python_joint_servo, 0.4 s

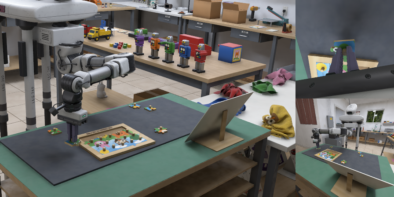R joints -7 101 91 94 80 88 -4, 654 -348 79, 1 0 -100, -99 -14 -1, 10. Torso joints 618. Base. Camera 1732 -1289 750, -57 75 -33, 78 62 5
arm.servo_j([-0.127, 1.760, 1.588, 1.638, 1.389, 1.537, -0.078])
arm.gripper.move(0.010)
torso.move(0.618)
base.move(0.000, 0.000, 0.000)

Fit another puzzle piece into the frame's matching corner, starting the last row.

arm.servo_j([-0.392, 1.748, 1.539, 1.965, 1.394, 1.534, -0.016])
arm.gripper.move(0.000)
torso.move(0.620)
